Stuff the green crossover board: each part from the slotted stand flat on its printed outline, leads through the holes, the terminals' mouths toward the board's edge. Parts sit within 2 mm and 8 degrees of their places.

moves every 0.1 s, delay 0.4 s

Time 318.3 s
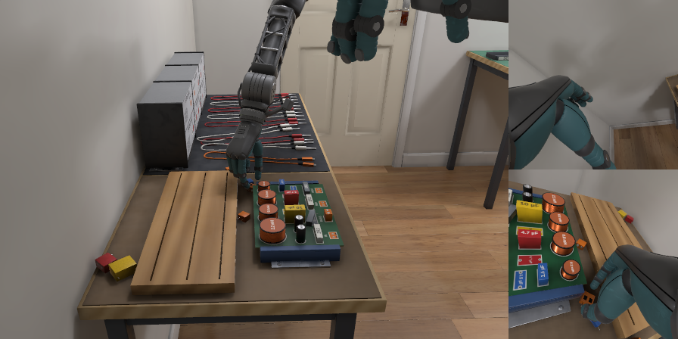C527 R495622472515599498441508419017t515525624i515568626m507544574r490541566e528514557 L529513335499600500590501544096t515512623i521394624m504394625r487393622e618509302

hold
R500500500t500504500i500494500
hold
Rt500504500i501494500
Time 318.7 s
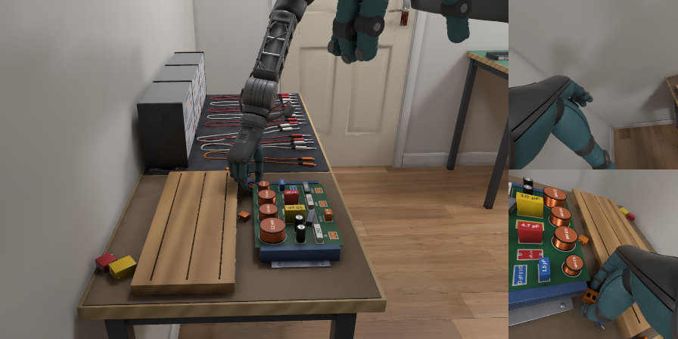C527 R495624472514599498441507419017t515525624i515568626m507544574r490541566e528515556 L529513335499600500590501544096t515512623i521394624m504394625r487393622e618509302

Rt500504501i501496500
Rt500503500
Rt500504500i500498500
Rt500503499i500495499r500500499
Rt500508498i501490497m500500498r500500497
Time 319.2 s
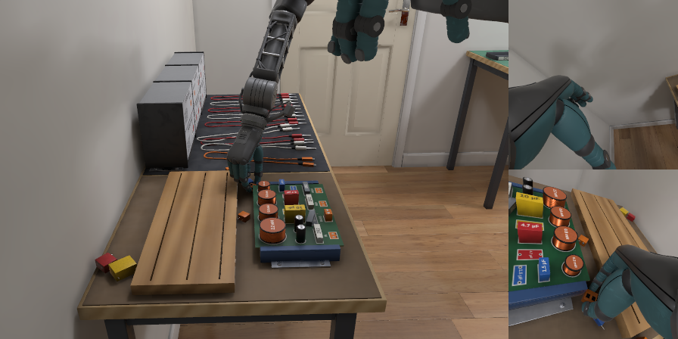C527 R495624472514599498441507419009t515529624i516562626m507544574r490541566e528515556 L529513335499600500590501544096t515512623i521394624m504394625r487393622e618509302

Rt501513496i502485495m500500497
Ri502487495m500500497r500500497
R500495500t501513496i502487495m500500497r500500497
R500486500t501513496m500500497r500500497
R499480500i502487495m500500497r500500497
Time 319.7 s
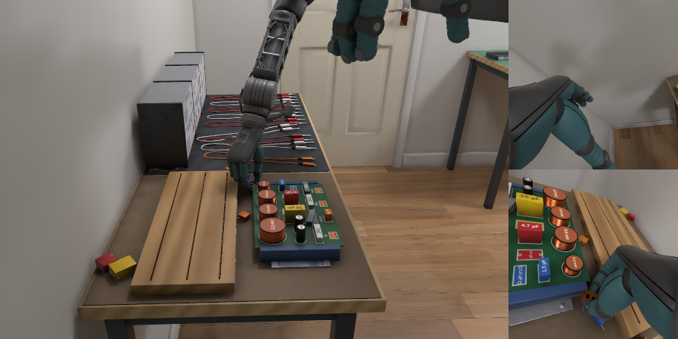C527 R495624472514599498441507419006t515531624i516560626m507544573r490541565e528515556 L529513335499600500590501544096t515512623i521394624m504394625r487393622e618509302

R500479500
R500485500m500500497r500501497
R501493500
hold
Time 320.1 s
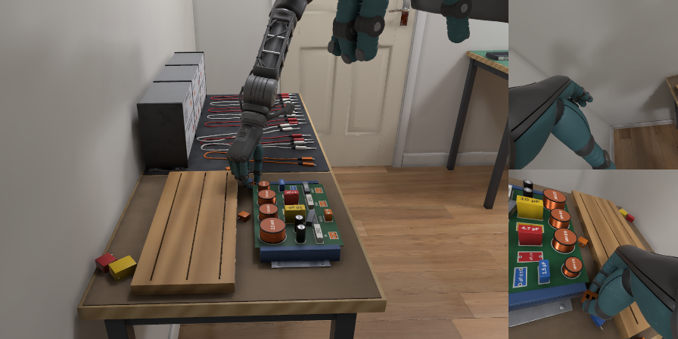C527 R495620472514599498441507419006t515531624i516559625m507544569r490541561e528512557 L529513335499600500590501544096t515512623i521394624m504394625r487393622e618509302

R500500500m500500497r500501498
hold
R499499500
R494493496500498500500
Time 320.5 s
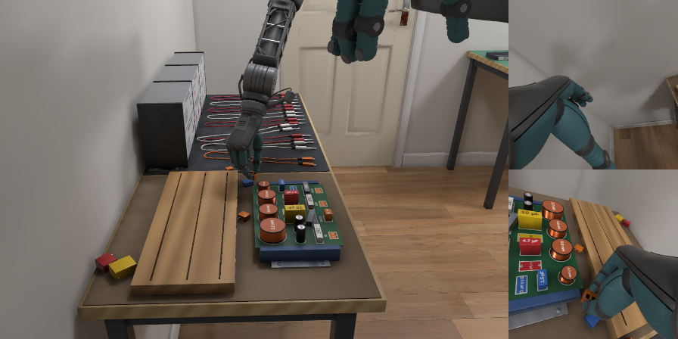C527 R495615472514599498441507419006t515531624i516559625m507544566r490542558e527509558 L529513335499600500590501544096t515512623i521394624m504394625r487393622e618509302

R487488492500495500500
R474490486500491500500
R464496480500487500500
R457499474500484500500
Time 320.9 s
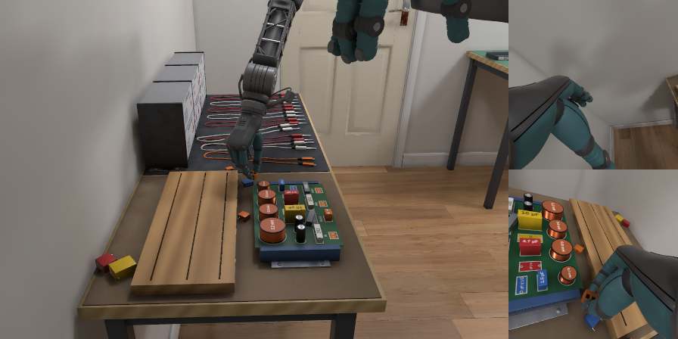C527 R495615472514599498442507419006t515531624i516559625m507544564r490542556e527508558 L529513335499600500590501544096t515512623i521394624m504394625r487393622e618509302

R454500472500483500500
R454500472500482500500
R455501472500483500500
R459503475500484500500
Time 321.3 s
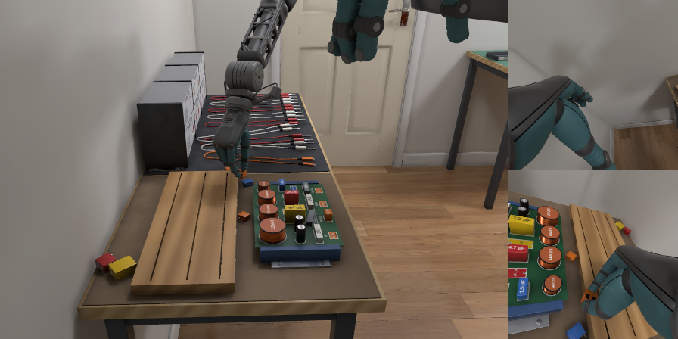C527 R484612466514599500453507412006t515531624i516559625m507544564r490542556e521514552 L529513335499600499590501544096t515512623i521394624m504394625r487393622e618509302

R466507480500487500500
R479510488500492500500
R490513494500496501500
R498513499
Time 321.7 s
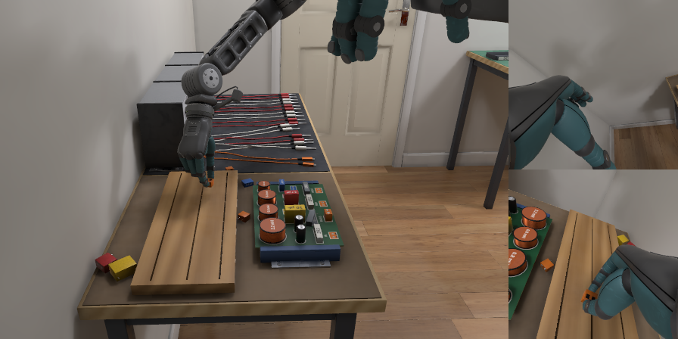C527 R465612455514599504476507403006t515531624i516559625m507544564r490542556e513526537 L529513335499600499590501544096t515512623i521394624m504394625r488393622e618509302

R500510500t501510497i502490497m500501499r500501500
R500506501t500503499i500497499m500500499r500501500
Rt500499500i500501500m500499500r500499500
Rt500497500i499503500m500499501r500499500
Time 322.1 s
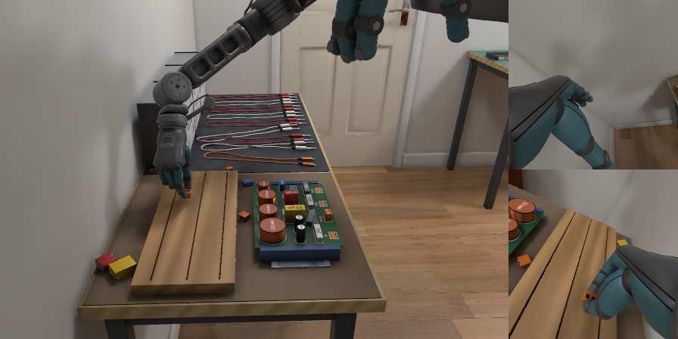C527 R458616450514599505486507401006t515531624i516559625m507544564r490542556e510531528 L529513335499600499590501544096t515512623i521394624m504394625r487393622e618509302

Rt500495500i500505500
Rt500495500i500507500m500498503r500499504
Rm499500506r500498506
Rt500499500m499500506r500498506
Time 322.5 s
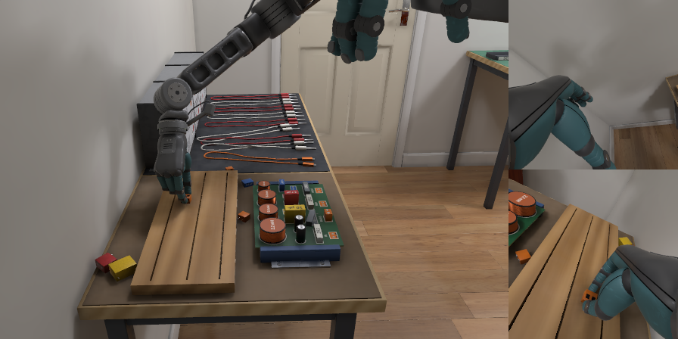C527 R458618450513599505486507401008t515530624i516561625m507544563r490542556e511532528 L529513335499600500590501544096t515512623i521394624m504394625r487393622e618509302

Rt500501500m500500506r500499506
Rm500500505
Rm500500502
Rm500501502
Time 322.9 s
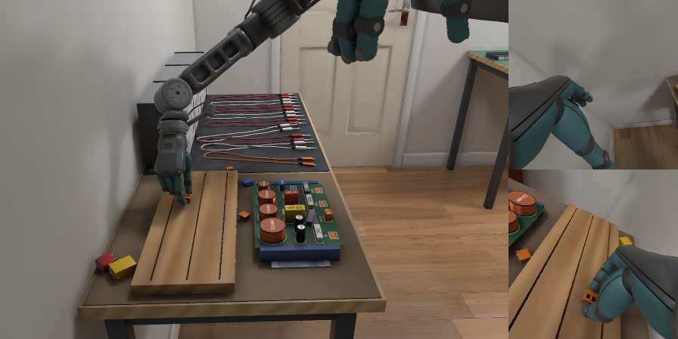C527 R458618450513599505486507401016t515525624i515568625m506543568r490540561e511532528 L529513335499600500590501544096t515512623i521394624m504394625r487393622e618509302

Rr500500501
hold
R500496500501502500500t500497500i500502500
R500489499501504502500
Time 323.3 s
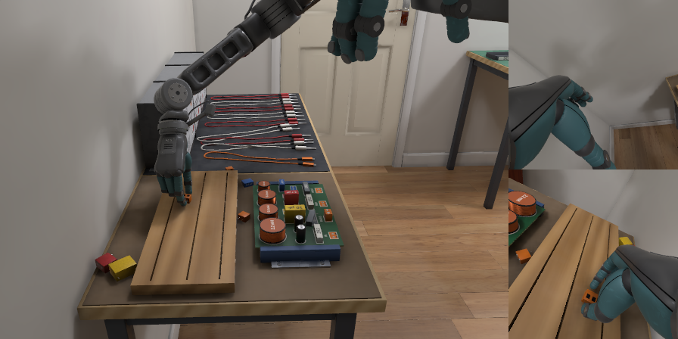C527 R458618450513599505486507401015t515526624i516568625m507543573r490540566e511532528 L529513335499600500590501544096t515512623i521394624m504394625r487393622e618509302

R500487500502507505500t500498500
R501492501504511508500e501487515
R503497500505515509500
R503499498505516510500
R502499498505516511500
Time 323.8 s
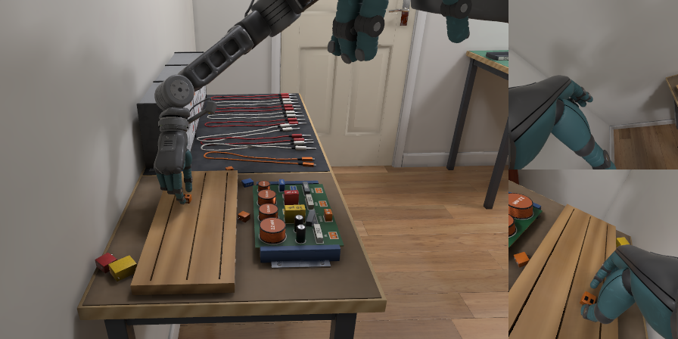C527 R458615450511599506480508402019t515523624i516570625m507544574r490540566e511529531 L529513335499600500590501544096t515512623i521394624m504394625r487393622e618509302

R502500498505516511500
R502500498506517511500
R501500498506517511500
R500499498506517511500
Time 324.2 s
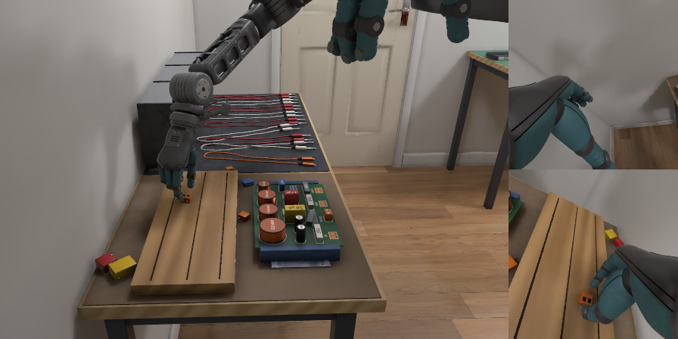C527 R458614450499599512459511409019t515523624i516570625m507544574r490540566e512527535 L529513335499600500590501544096t515512623i521394624m504394625r487393622e618509302

R500500498507517511500
R500500498508517510500
R501500497508516509500
R500499498509516509500
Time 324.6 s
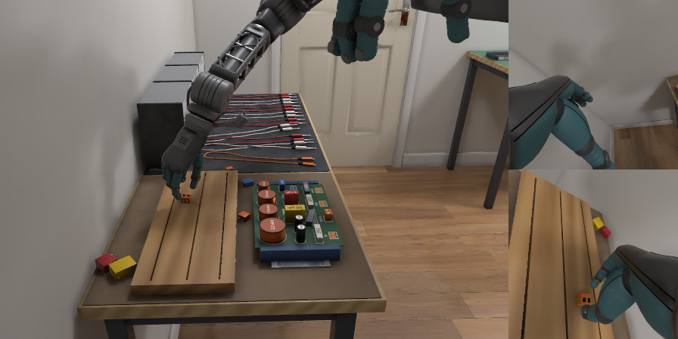C527 R458614450488597521438509422019t515523624i516570625m507544574r490540566e516532535 L529513335499600500590501544096t515512623i521394624m504394625r487393622e618509302

R500500498510517508500
R499500497510517508500
R499500497511516507500
R499500498511516506500
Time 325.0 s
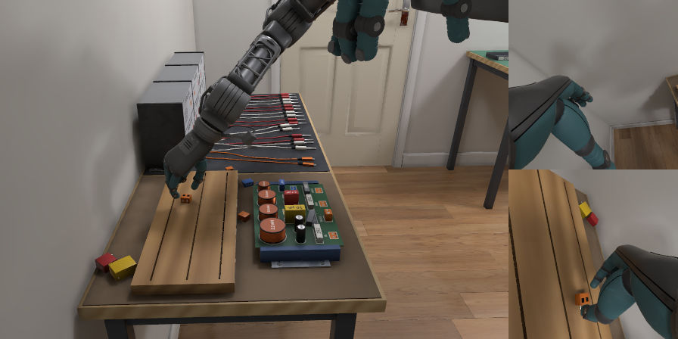C527 R458614450483592535420508440019t515523624i516570625m507544574r490540566e519539529 L529513335499600499590501544096t515512623i521394624m504394625r487393622e618509302

R500500498511516505500
R499500497512516505500
R499500497512517505500
R498500497512517505500e495506462
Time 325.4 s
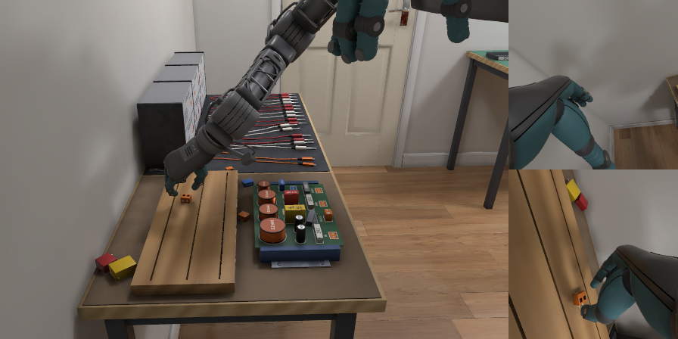C527 R458613449484584551408507461019t515523624i516570625m507544574r490540566e519546517 L529513335499600499590501544096t515512623i521394624m504394625r487393622e618509302

R498500498512516504500
R497500499511515504500
R498501499510515504500
R499503499508512503500
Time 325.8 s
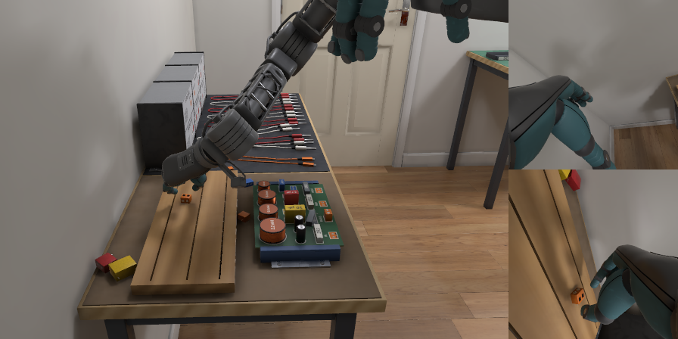C527 R458613449493574567401504485019t515523624i516570625m507544574r490540566e519550503 L529513335499600499590501544096t515512623i521394624m504394625r487393622e618509302

R499504499506509502500
R499504500504505501500
hold
R500501500
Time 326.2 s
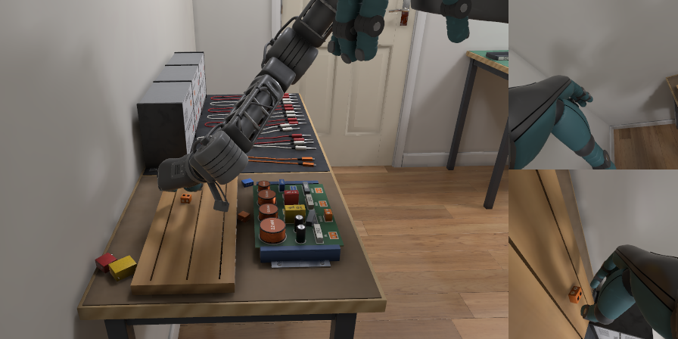C527 R458613449504564577400500506019t515523624i516570625m507544574r490540566e518551488 L529513335499600499590501544096t515512623i521394624m504394625r487393622e618509302

hold
hold
R500502500500502500500
R500503500500504500500
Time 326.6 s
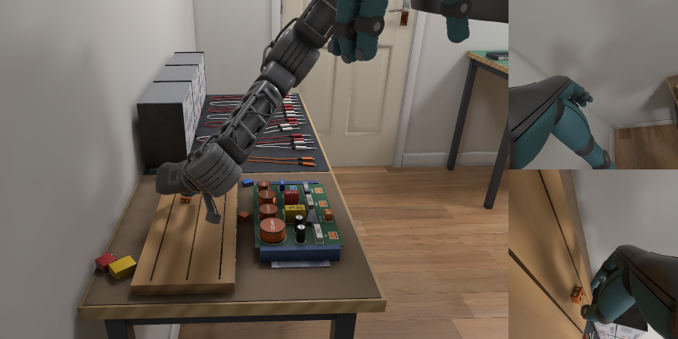C527 R458614449507561579401499510019t515523624i516570625m507544574r490540566e518551484 L529513335499600499590501544096t515512623i521394624m504394625r487393622e618509302

R500506500500505500500
R500508501500504500500
R500510501
R500509500
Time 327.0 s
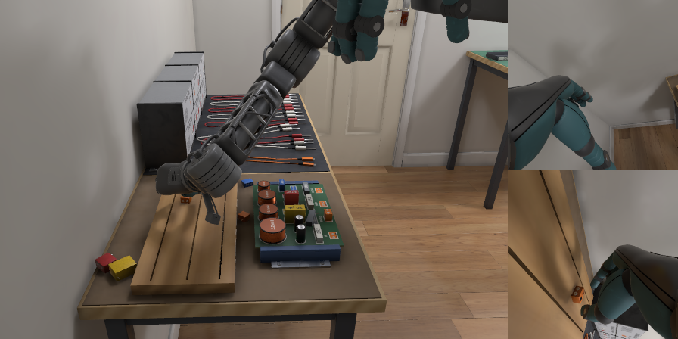C527 R458615449509561578401499513019t515523624i516570625m507544574r490540566e518551483 L529513335499600500590501544096t515512623i521394624m504394625r487393622e618509302

R500506500
hold
hold
Rt500505500i499496500
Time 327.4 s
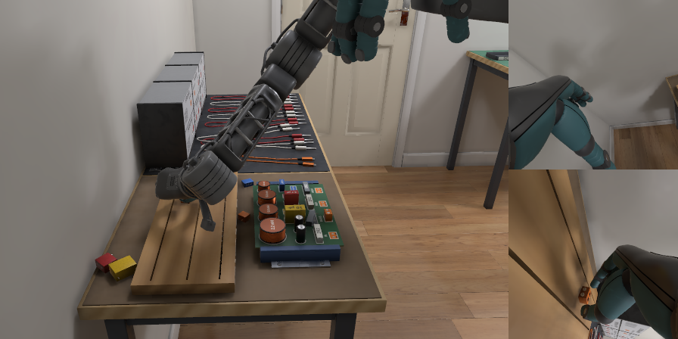C527 R458619449512561578401499516019t515523624i516570625m507544574r490540566e519551479 L529513335499600499590501544096t515512623i521394624m504394625r487393622e618509302

hold
Rt500505500i500495500
Rt500504500i500495500
Rt500504500i501495500
Rt500500499i500499500
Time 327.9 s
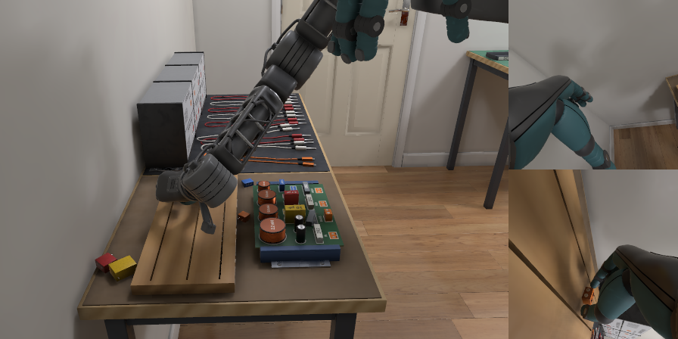C527 R458619449512561578401499516016t515526624i515568625m507544574r490540566e519551479 L529513335499600500590501544096t515512623i521394624m504394625r487393622e618509302

Rt501505498i501494498m500500499r500500499
Rt501511497i502489496m500500497r500500497
R500499500t501513497i502487496
R500495500t501513497m500500497r500500497
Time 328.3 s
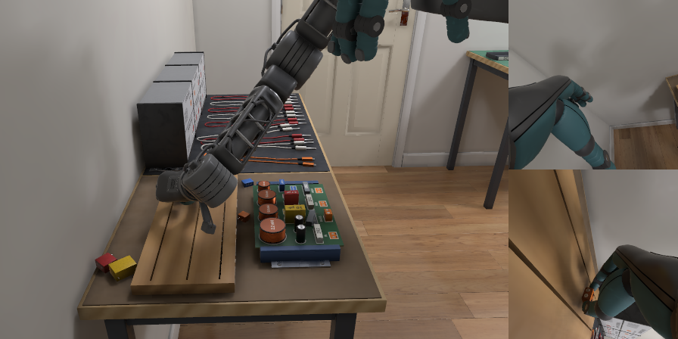C527 R458619449512561578401499516009t515530624i515564626m507544574r490540566e519551479 L529513335499600500590501544096t515512623i521394624m504394625r487393622e618509302

R500490500m500500497r500500497
R500489500m500500497r500500497
R500491500m500500497r500500497
R500495500
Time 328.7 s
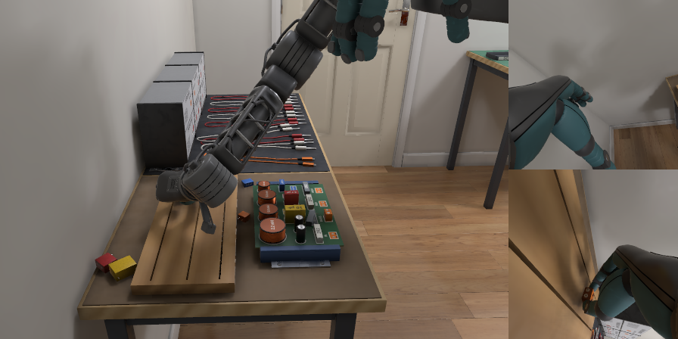C527 R458619449512561578401499516007t515531624i516562625m507544571r490540563e519551480 L529513335499600500590501544096t515512623i521394624m504394625r487393622e618509302

Rm500500497r500501497
R500499500
Rm500500497
Rr500501499
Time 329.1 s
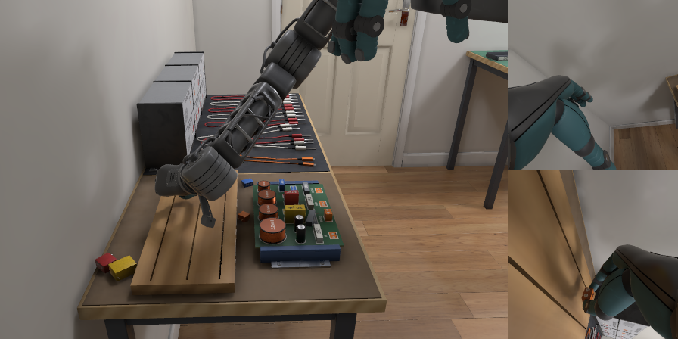C527 R458615449512561578401499516007t515531624i516562625m507544568r490540560e518551482 L529513335499600500590501544096t515512623i521394624m504394625r488393622e618509302

R501495500500499499500
R502486500499497499500m500501499r500501499
R505484501498492498500
R509489502496487497500r499501499
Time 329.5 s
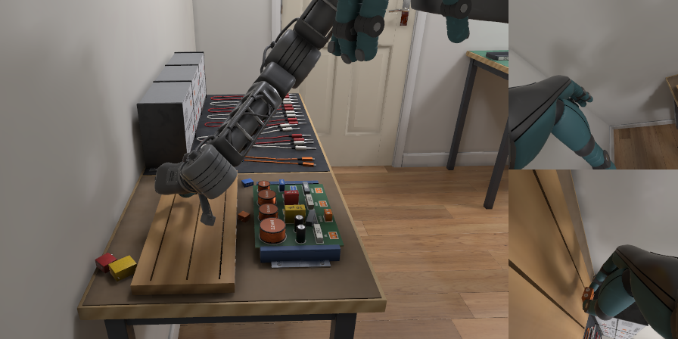C527 R458615449512561578401499516007t515531624i516562625m507544564r490541557e518551482 L529513335499600500590501544096t515512623i521394624m504394625r487393622e618509302

R512496502495484496500
R514499502495482496500e502498538
R513500502495481495500
R513500503494481495500
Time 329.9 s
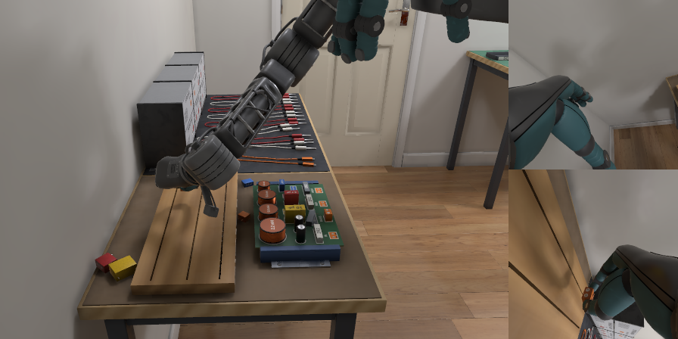C527 R459610449508563578400501509007t515531624i516562625m507545563r490542556e518551490 L529513335499600500590501544096t515512623i521394624m504394625r487393622e618509302

R513500503494481495500
R513499503494481496500
R513499503494481496500
R512500503494481495500
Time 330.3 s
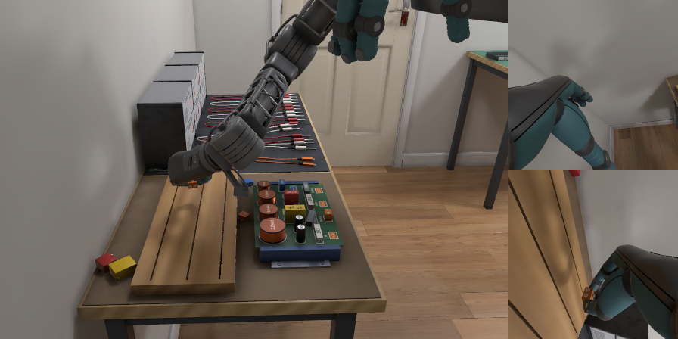C527 R464609450492568573402507483007t515531624i516562625m507545563r489543556e519550505 L529513335499600500590501544096t515512623i521394624m504394625r487393622e618509302

R513500503495481495500
R512499503495481496500
R512500504494481496500
R511500504494481495500
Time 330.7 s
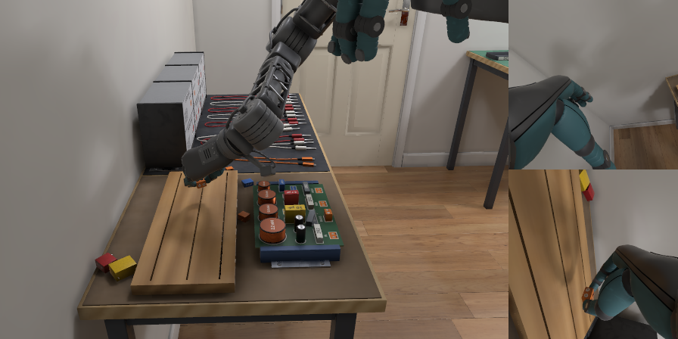C527 R468609451478575563410510457007t515531624i516562625m507545563r489543556e520546519 L529513335499600500590501544096t515512623i521394624m504394625r487393622e618509301

R512500504494481495500
R512499503494481495500
R512500504494481495500
R511500504494481495500
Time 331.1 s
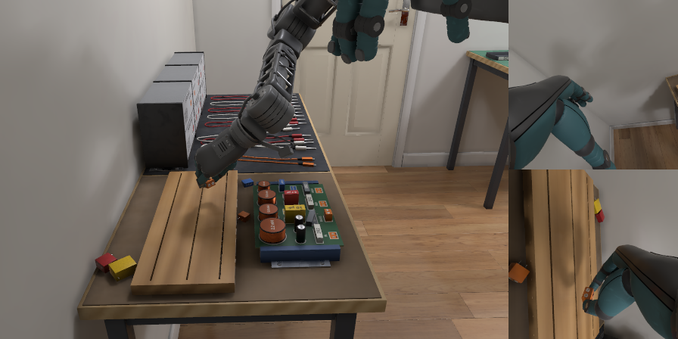C527 R473609451467580549426510433007t515531624i516562625m507545563r489543556e521539532 L529513335499600500590501544096t515512623i521394624m504394625r487393622e618509301

R511499504494481495500
R510499504495481495500
R510499504496481495500
R510500503497481495500
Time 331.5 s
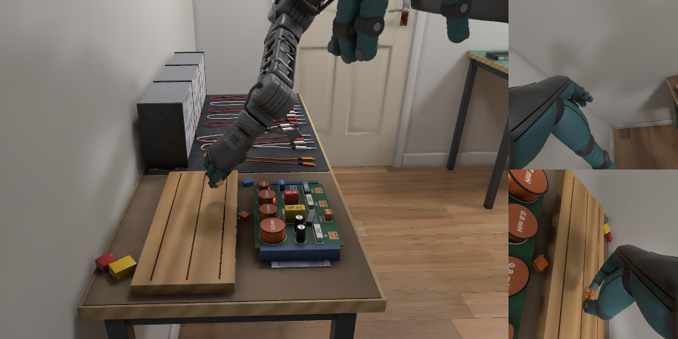C527 R477609452461586533447509415007t515531624i516562625m507545563r489543556e521530542 L529513335499600500590501544096t515512623i521394624m504394625r487393622e618509301

R511500503497481494500
R511500504498481494500
R510499504500481494500
R510499503501480494500
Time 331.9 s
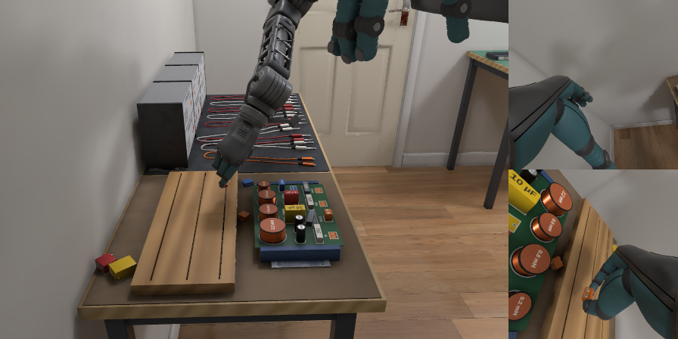C527 R481609453460590517472506404007t515531624i516562625m507545563r489543556e521521548 L529513335499600500590501544096t515512623i521394624m504394625r487393622e618509301

R510500502501480494500
R509500502501481494500
R510500502503481494500
R510499502504481494500e485487492
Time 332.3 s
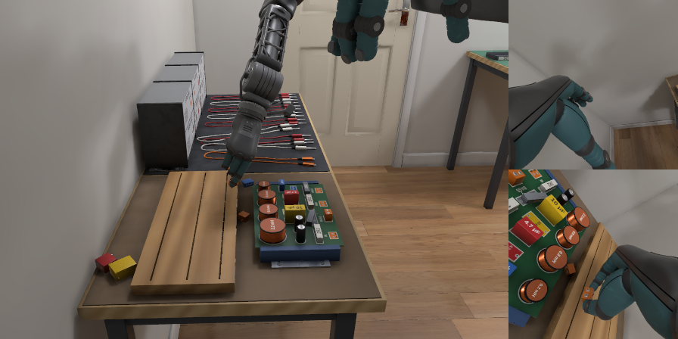C527 R486609454464593506500506400007t515531624i516562625m507545563r489543556e518513550 L529513335499600500590501544096t515512623i521394624m504394625r487393622e618509302

R511500502505481494500e487491492
R510499501504481494500e491498492
R511500500504480493500t502512496
R511500500504480494500
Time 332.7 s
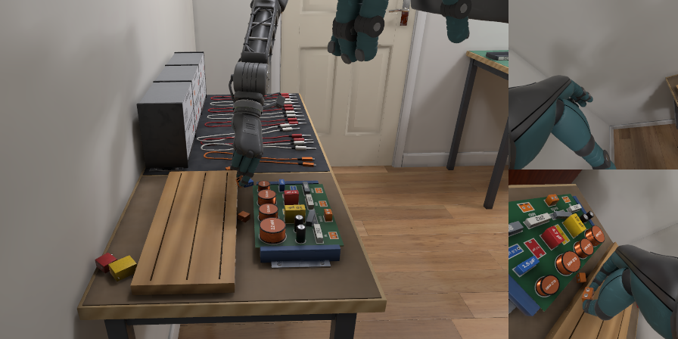C527 R490609454471596500527508404007t515531624i516562625m507545563r489543556e513508548 L529513335499600499590501544096t515512623i521394624m504394625r487393622e618509302

R510499501505480494500
R510499501505481494500
R509500501505481494500
R510500501504481495500
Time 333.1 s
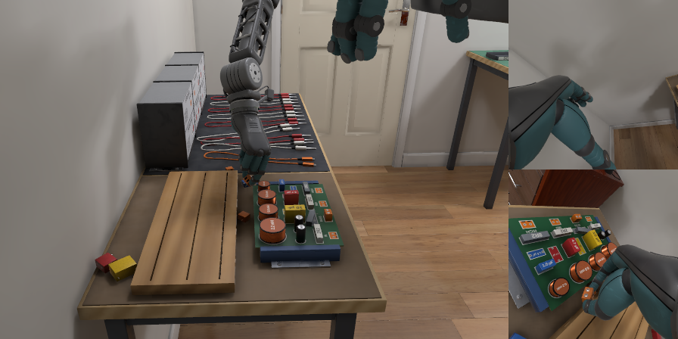C527 R495609455479598499552510415007t516532624i516562625m507545563r489543556e509508545 L529513335499600499590501544096t515512623i521394624m504394625r487393622e618509302

R510500501504481495500
R510500501505481494500
R510500501505481494500
R510500501505480495500e489504482
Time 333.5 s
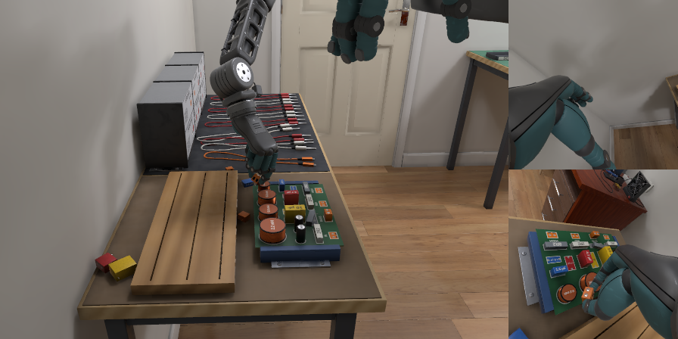C527 R499609456487599501574511433007t516532624i516562625m507545563r489543556e506510540 L529513335499600499590501544096t515512623i521394624m504394625r487393622e618509302

R511500501505480496500
R510499500506481496500
R511500501506481497500
R511500501506481498500
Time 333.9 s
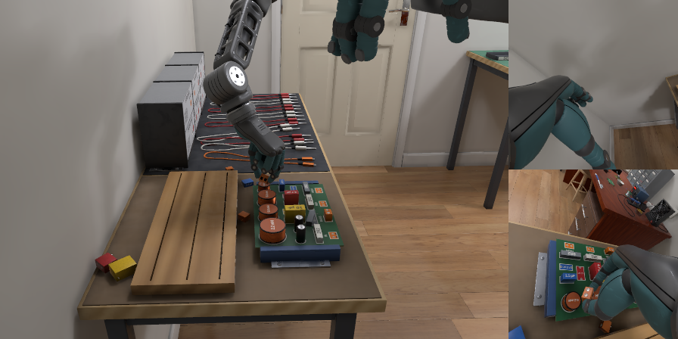C527 R504609456493600504589508456007t516532624i516562625m507545563r489543556e503512534 L529513335499600499590501544096t515512623i521394624m504394625r487393622e618509302

R512500501506480498500
R512500500506480499500
R511500500505480500500
R512500501505481501500e492502480
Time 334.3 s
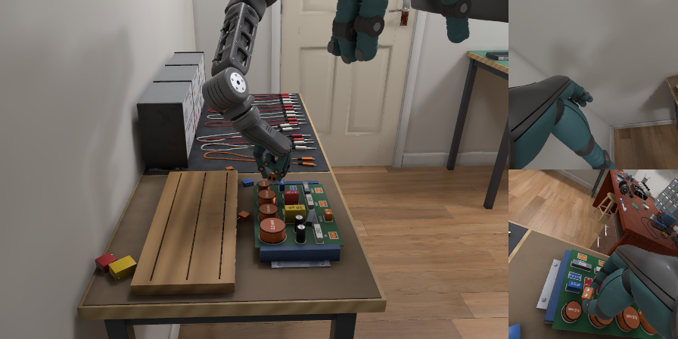C527 R508609457496599510598506483007t516532624i516562625m507545563r489543556e499515526 L529513335499600499590501544096t515512623i521394624m504394625r487393622e618509302

R512500501506481502500
R512500501506481503500
R512500501506481504500
R513500501505481504500
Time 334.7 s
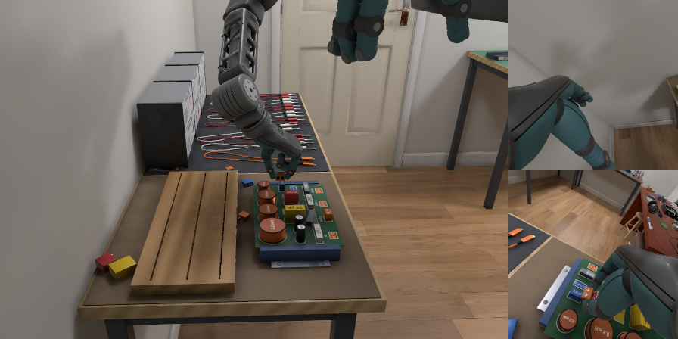C527 R513609457493598516599506511007t516532624i516562625m507545563r489543556e496516519 L529513335499600499590501544096t515512623i521394624m504394625r487393622e618509302

R512500501505480505500
R512500501505480505500
R512500501506481505500
R513500502506481505500
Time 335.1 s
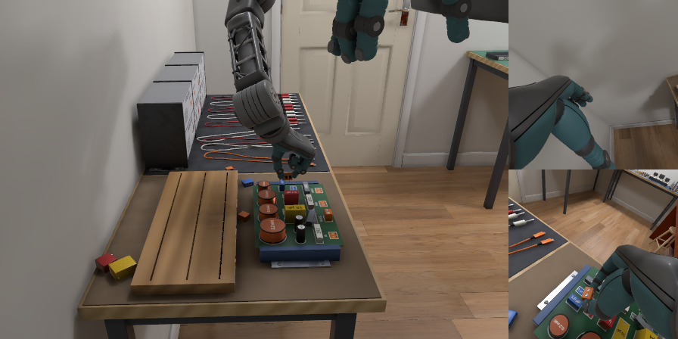C527 R517609458483596521592509537007t516532624i516562625m507545563r489543556e494518511 L529513335499600499590501544096t515512623i521394624m504394625r487393622e618509302

R512501502505481505500
R512501502505481505500e499504476
R512500502505481504500
R512500501505481504500
